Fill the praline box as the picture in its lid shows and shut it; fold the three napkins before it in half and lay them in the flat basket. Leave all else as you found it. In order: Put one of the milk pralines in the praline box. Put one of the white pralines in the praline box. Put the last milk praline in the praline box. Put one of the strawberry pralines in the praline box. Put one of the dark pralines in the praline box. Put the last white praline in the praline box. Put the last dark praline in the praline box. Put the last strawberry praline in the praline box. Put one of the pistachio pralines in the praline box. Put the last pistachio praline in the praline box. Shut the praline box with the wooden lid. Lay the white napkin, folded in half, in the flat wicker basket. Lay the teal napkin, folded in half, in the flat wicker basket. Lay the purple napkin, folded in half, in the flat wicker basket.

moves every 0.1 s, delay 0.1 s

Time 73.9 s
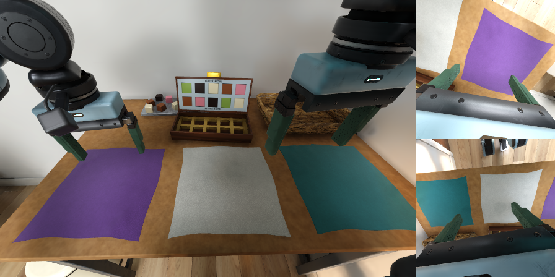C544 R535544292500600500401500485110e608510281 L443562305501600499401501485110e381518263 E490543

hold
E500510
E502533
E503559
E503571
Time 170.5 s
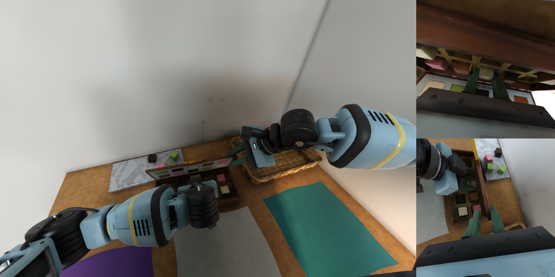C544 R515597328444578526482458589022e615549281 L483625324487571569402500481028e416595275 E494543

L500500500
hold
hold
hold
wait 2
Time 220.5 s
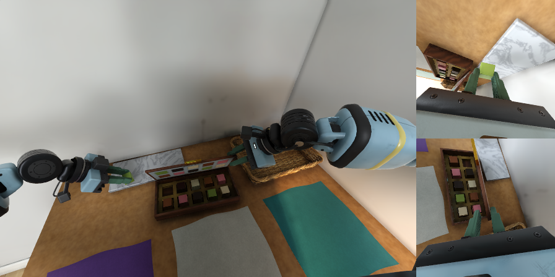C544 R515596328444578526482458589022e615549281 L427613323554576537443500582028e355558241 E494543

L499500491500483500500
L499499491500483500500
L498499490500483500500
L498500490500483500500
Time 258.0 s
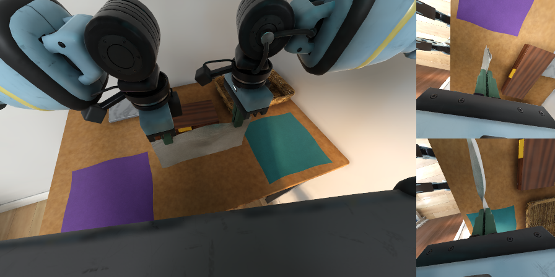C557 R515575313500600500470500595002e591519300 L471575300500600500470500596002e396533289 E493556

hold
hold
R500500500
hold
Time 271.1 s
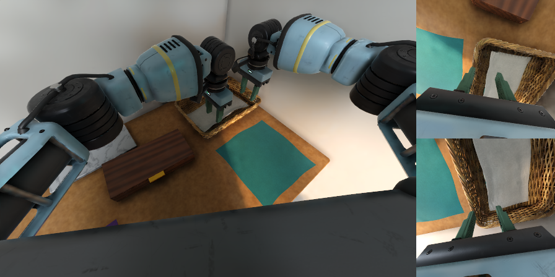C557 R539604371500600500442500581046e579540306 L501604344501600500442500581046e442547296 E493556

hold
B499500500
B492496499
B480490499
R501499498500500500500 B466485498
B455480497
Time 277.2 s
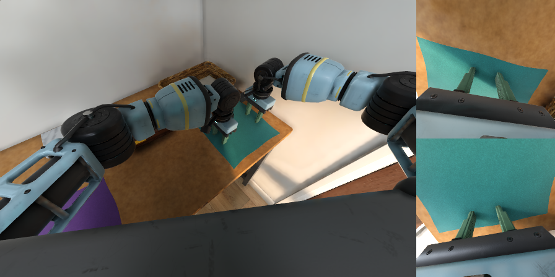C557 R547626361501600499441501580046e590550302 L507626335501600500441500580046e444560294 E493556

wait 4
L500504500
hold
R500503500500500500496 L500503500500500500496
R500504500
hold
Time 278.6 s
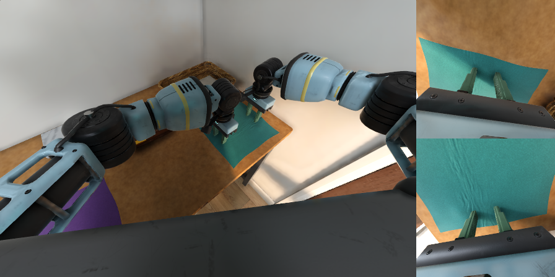C557 R547626362501600499441501581038e589550302 L507626335500600500441500581036e444560294 E493556

R501504500500499500496 L499503501500500500497
L499503501500500500505
hold
L499504501
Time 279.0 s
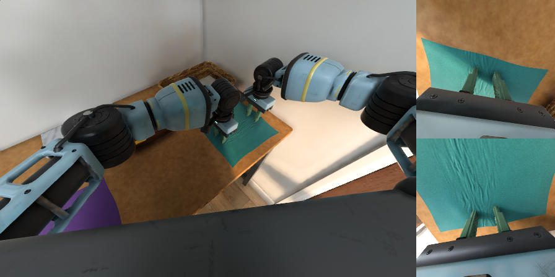C557 R547626361501600499441501580034e590550302 L507626335501600500441500581034e444560294 E493556

R501504500499500500496 L499504501500499501496
hold
R500504500500500500500 L499504501500500500500
R500504500500500500497 L499503501
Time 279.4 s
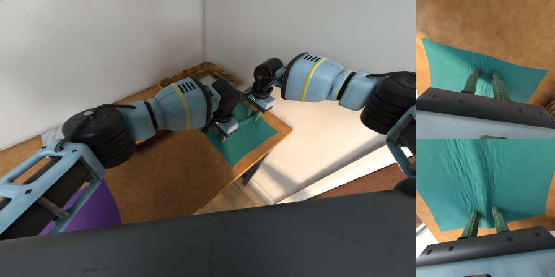C557 R547626362501600499441501580031e589550302 L507626335500600500441500580030e444560294 E493556

R500504500500500500495 L499503501500500500496
L499504501
L499504501500500501497
hold
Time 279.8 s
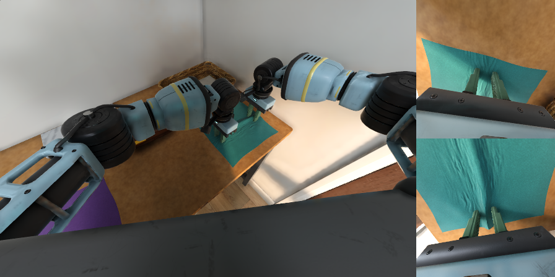C557 R547626361501600500441501581027e590550302 L507626335501600500441500581025e444560294 E493556

R500504500499500500495 L499503501500500500497
hold
L499504501
hold
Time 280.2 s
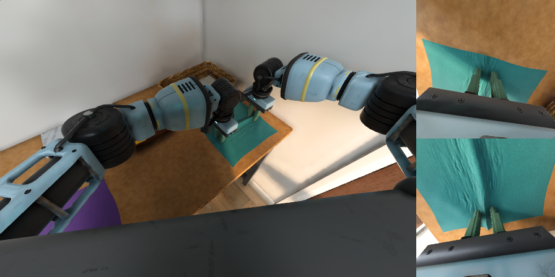C557 R547626362501600499441501581022e589550302 L507626335501600500441500581022e444560294 E493556

R501504500500499500496 L499504501500499500496
hold
L499503501
L499503501500500501500
R501504500499500500496 L499504501500500501495
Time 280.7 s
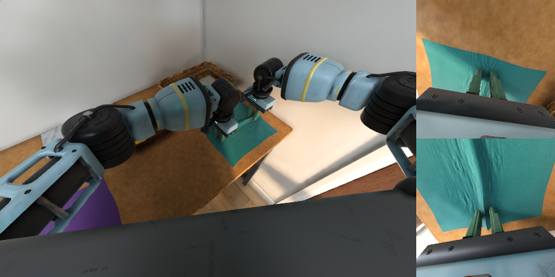C557 R547626362501600499440501580018e590550302 L507626335501600500440500580019e444560294 E493556

hold
R500504500500500500497 L499504501500500500500
hold
R501504499500500500494 L499503501500500500493
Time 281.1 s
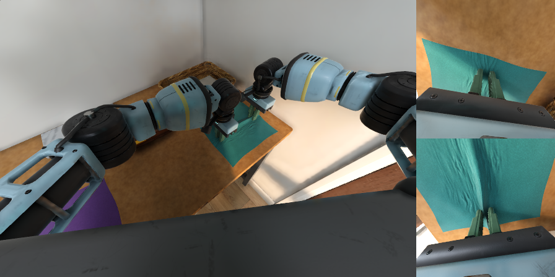C557 R547626362501600499441501580013e590550302 L507626335500600500441500581014e444560294 E493556

R501504500499500500494 L499503501500500500493
R500504500499500500495 L499504501500500500495
hold
hold
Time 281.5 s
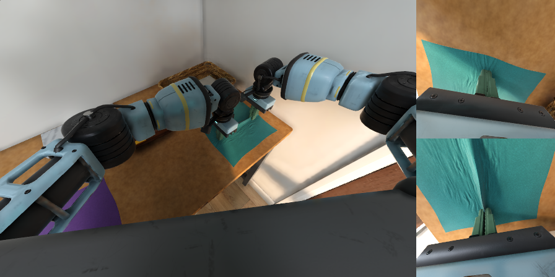C557 R547626361501600499441501581002e589550302 L507626335501600500441500581000e444561294 E493556

hold
hold
L499503501
hold
hold
L499504501
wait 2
L499499501
L499497501500500501520
L500495501
L500495501500500500540
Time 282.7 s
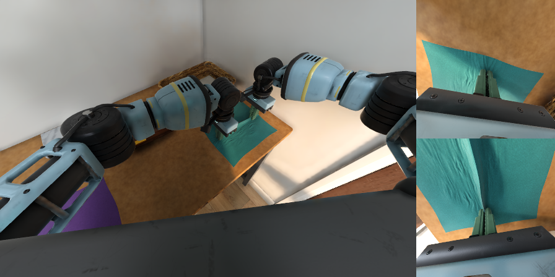C557 R547626361501600499441501581002e589550302 L507625335500600500441500581017e444560294 E493556

L500496501500500499535
L501498502
L502500503
L502502503
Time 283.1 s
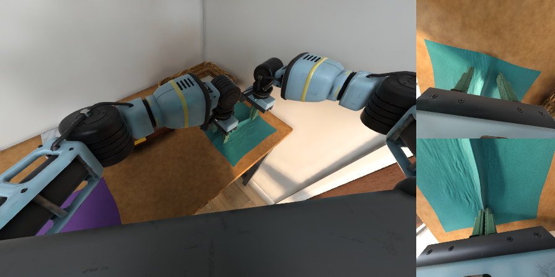C557 R547626361501600499441501581002e589550302 L507623336501600500441500581052e444559294 E493556

L500503502
L500503501
L500503500
L500503500
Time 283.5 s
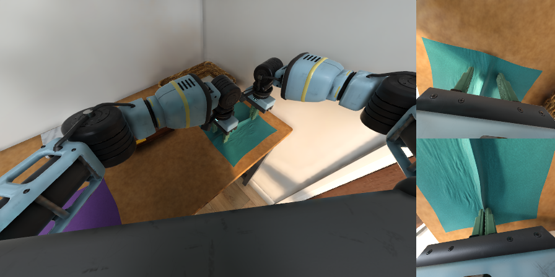C557 R547626361501600499441501581002e589550302 L507624337501600500441500581052e444560294 E493556

hold
L500501501
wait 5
L501501501
hold
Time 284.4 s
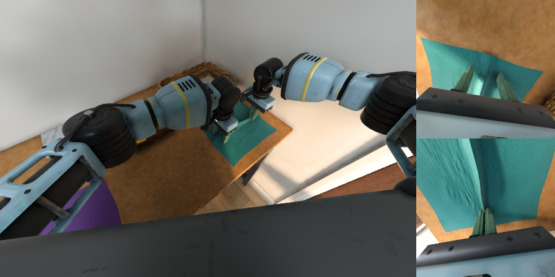C557 R547626361501600499441501581002e589550302 L507625337501600500441500581052e444560294 E493556

hold
hold
L500502500
L500503500
L500504501
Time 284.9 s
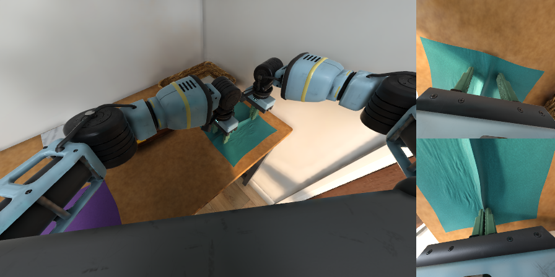C557 R547626361501600499441501581002e589550302 L507626336501600500441500581052e445560293 E493556

L500504501
L500505501
hold
hold
hold
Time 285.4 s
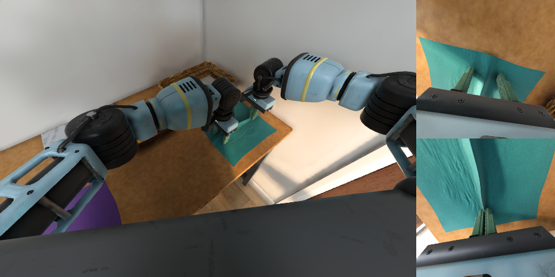C557 R547626361501600499441501581002e589550302 L507626337501600500441500581052e445561293 E493556

hold
L500504501
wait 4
L500504501500500500496
hold
L500504501500500500496
hold
L500504500500500500495
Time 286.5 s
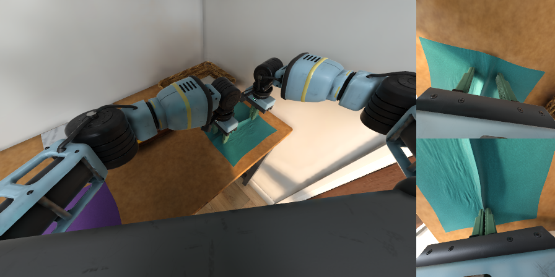C557 R547626361501600499441501581002e589550302 L507626337501600500441500581049e445561293 E493556

hold
hold
hold
L500504500500500501496
hold
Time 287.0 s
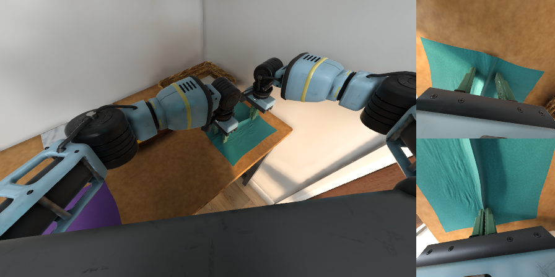C557 R547626361501600499441501581002e589550302 L507626337501600500441500581041e445561293 E493556

L499504501500499500497
L499504501500499500490
L499504501500500500497
hold
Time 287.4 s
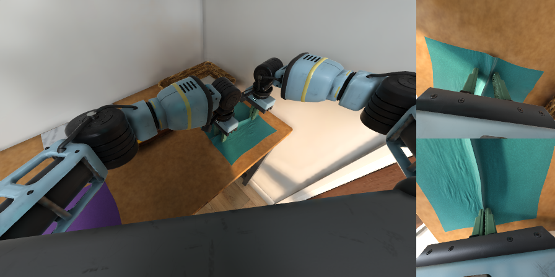C557 R547626361501600499441501581002e589550302 L507626337500600500441500580031e445561293 E493556

hold
R500501501500500500500 L500501501
hold
hold
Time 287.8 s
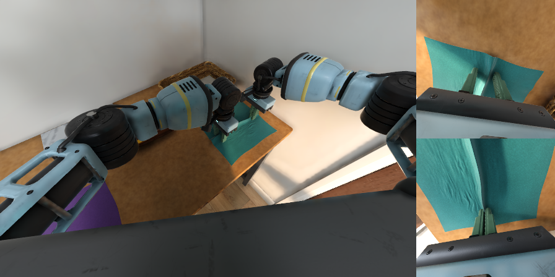C557 R547626361501600499441501581002e589550302 L507626337500600500441500581035e445561293 E493556

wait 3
L500502500
hold
L500503500
hold
L500504500
L500504500500500500496
hold
L500503501
hold
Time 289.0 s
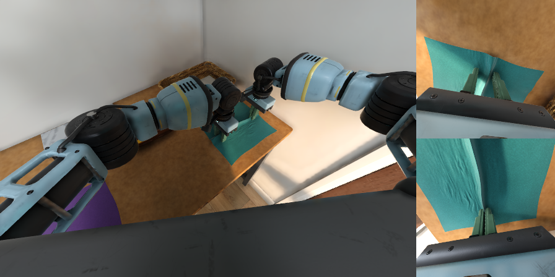C557 R547626361501600499441501581002e589550302 L507626337501600500441500581032e445561293 E493556

L500503500500500500495
hold
L500504500500500500496
hold
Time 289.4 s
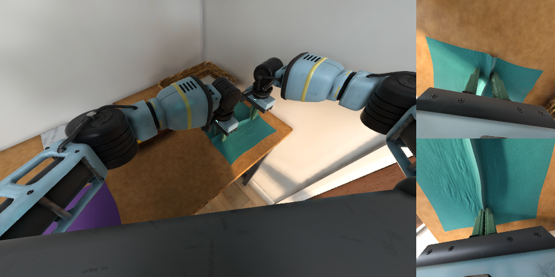C557 R547626361501600499441501581002e589550302 L507626337501600500441500581024e445561293 E493556

L500503500500500500495
hold
L500503501500500500495
hold
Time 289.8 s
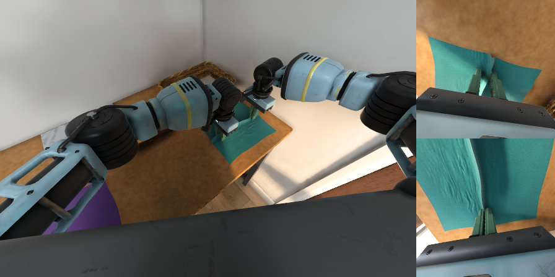C557 R547626361501600499441501581002e589550302 L508626337501600500441500581016e445561293 E493556

L500504500500500500492
L500503500500500500492
hold
hold
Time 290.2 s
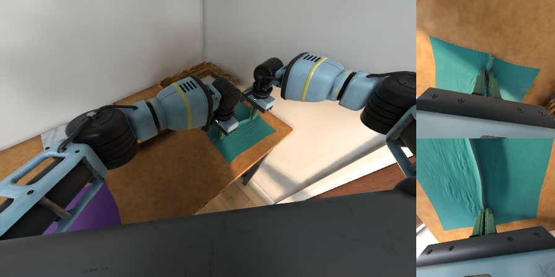C557 R547626361501600499441501581002e589550302 L507626337501600501441500581006e445561293 E493556

hold
L500504499
hold
hold
L500503499
hold
hold
hold
L500504499
hold
hold
L500503499
hold
hold
hold
L500504499
hold
hold
L500503499
hold
hold
hold
L500504499
hold
hold
L500503499
hold
hold
L500504499
hold
hold
L500503499
hold
hold
hold
L500504499
hold
hold
L500503499
hold
hold
hold
L500504499
hold
hold
L500503499
hold
hold
L500504499
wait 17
L500503499499500500497
hold
hold
L501503499500500500500
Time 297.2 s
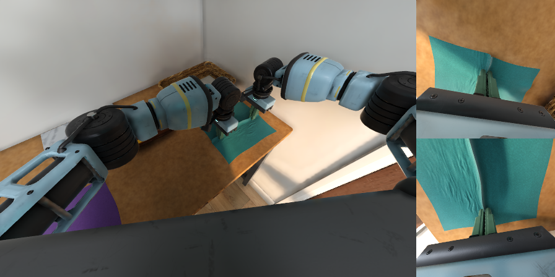C557 R547626361501600499441501581002e589550302 L507626337501600500441500581002e445561293 E493556

hold
L500503499500500500497
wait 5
R500499500 L501501499
R500496500 L501499499499500500500
